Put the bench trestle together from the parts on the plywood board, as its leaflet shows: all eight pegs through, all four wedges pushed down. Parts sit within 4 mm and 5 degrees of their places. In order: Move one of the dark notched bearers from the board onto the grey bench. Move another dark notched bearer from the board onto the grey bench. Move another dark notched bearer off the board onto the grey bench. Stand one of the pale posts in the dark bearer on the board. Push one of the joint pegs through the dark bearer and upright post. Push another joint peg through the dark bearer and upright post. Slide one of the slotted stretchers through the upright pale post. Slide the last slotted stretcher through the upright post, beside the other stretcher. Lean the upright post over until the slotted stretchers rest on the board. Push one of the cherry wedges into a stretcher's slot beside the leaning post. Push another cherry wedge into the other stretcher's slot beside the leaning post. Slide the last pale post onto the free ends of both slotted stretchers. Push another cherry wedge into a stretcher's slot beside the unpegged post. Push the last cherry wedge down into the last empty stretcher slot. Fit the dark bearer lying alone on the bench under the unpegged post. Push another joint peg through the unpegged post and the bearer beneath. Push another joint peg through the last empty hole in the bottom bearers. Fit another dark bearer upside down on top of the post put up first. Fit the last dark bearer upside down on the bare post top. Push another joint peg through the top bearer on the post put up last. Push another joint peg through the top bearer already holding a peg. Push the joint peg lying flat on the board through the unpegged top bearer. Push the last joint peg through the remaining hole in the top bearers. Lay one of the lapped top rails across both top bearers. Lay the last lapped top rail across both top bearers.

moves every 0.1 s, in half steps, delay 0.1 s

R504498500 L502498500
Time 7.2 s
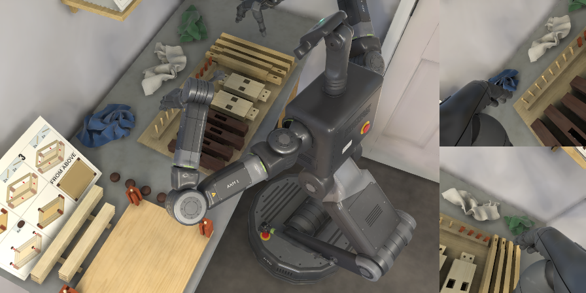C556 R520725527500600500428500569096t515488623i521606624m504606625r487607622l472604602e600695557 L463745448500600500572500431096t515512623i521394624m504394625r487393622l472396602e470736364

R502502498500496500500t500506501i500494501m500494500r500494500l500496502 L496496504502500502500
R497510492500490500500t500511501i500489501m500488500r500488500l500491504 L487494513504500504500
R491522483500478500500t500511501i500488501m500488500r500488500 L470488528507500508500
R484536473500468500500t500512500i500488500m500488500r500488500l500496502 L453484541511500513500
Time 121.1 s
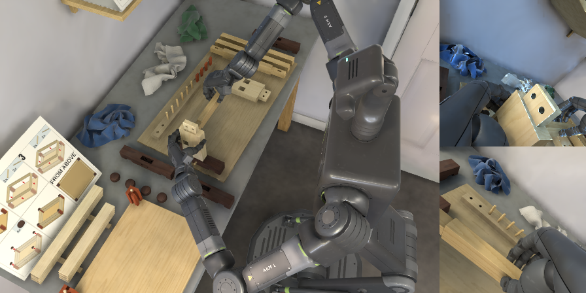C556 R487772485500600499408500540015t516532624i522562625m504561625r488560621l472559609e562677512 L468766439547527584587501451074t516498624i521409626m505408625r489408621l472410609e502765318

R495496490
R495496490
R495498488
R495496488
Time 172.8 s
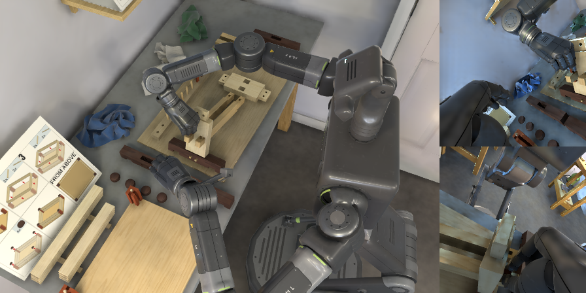C556 R467766447500600503581502441000t515536625i516553626m506545562r490543556l478542551e517712480 L460740387480594528555534424092t515507624i521400625m505400625r488399622l473401605e503727283

hold
Rt500499500i499502501
Rt500499500i499504501
Rt500498499i499505500
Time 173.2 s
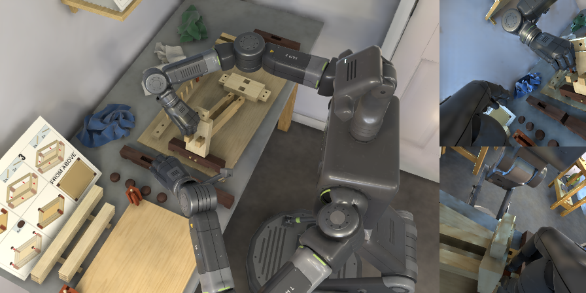C556 R467766446500600503581502441002t515533625i516554626m506545562r490543556l478542551e517712480 L460740387480594528555534424092t515507624i521400625m505400625r488399622l473401605e503727283

Rt500493499i498513500m500499505r500500503l500499501
Rt500495500i499511500m500499504r500498506l501497503
Rt500499500i499505499m500499507r500499504l501498506
Rt500502500m500501504r500498505l501499504
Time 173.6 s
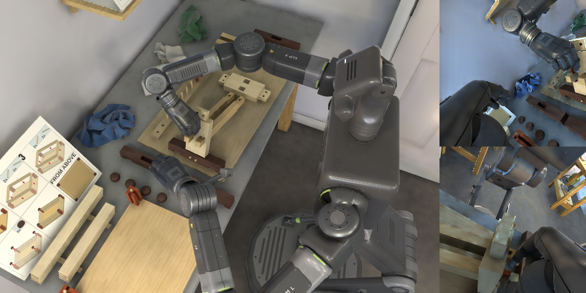C556 R467766446500600503581502441012t515528624i515565626m506544567r490542560l478540553e517712480 L460740387480594528555534424092t515507624i521400625m505400625r488399622l473401605e503727283

Rm500501504r500499504
Ri500499500m500500502r500498503l500500502
Rm500500502r500500502
R502496500m500500502r500500502l500500502
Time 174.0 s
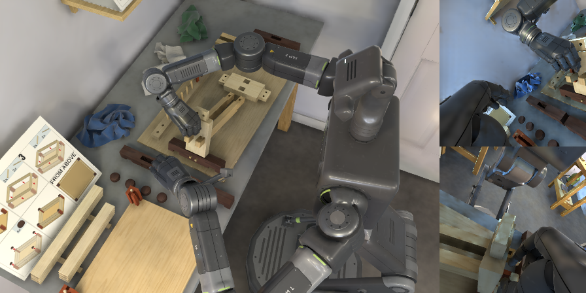C556 R467766446500600503581502441009t515530624i515564625m506544571r490540565l478540557e517712480 L460740387480594528555534424092t515507624i521400625m505400625r488399622l473401605e503727283

R502490498
R500480496l501500501
R500464498500506500500m500499501l501500501e498480496
R498444502498512500500e502470502
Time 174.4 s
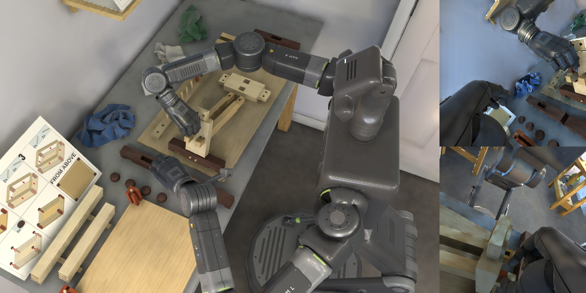C556 R467763446500600503580502440009t515530624i515563625m506544573r490540566l479539559e516710480 L460740387480594528555534424092t515507624i521400625m505400625r488399622l473401605e503727283

R501420514498524498500m500499501e509462513
R504400528496536496500e518458527
R507396542495548492500e527456536
R508404554493554492500
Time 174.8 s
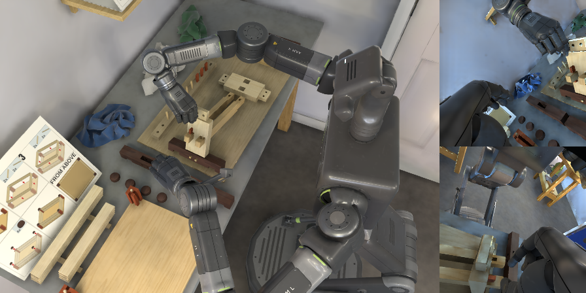C556 R467745450503600501565499424008t515530624i515563625m506543574r490540566l479539559e520702485 L460740387480594528555534424092t515507624i521400625m505400625r488399622l473401605e503727283

R508430566493558492500
R509456576493560492500
R510480582493562492500
R512490583493564492500
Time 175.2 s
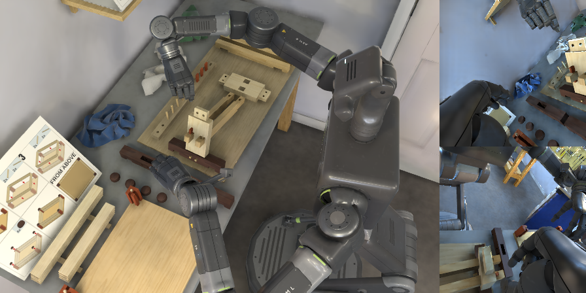C556 R468735463507600495530493405008t515530624i515563625m506543574r490540566l479539559e528699497 L460740387480594528555534424092t515507624i521400625m505400625r488399622l473401605e503727283

R512498585493564492500e563504566 Le500498500
R512500583493562490500e562502560
R512498585493562492500e564502554
R512498583493562492500
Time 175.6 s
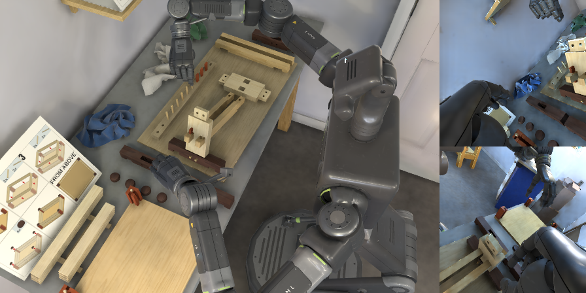C556 R470735480509599486486488402008t515530624i515563625m506543574r490540566l479539559e541700509 L460740387480594528555534424092t515507624i521400625m505400625r488399622l473401605e503727283

R512498583493562492500
R512498583493562492500
R512498583493562492500
R512496583493564492500e564500532
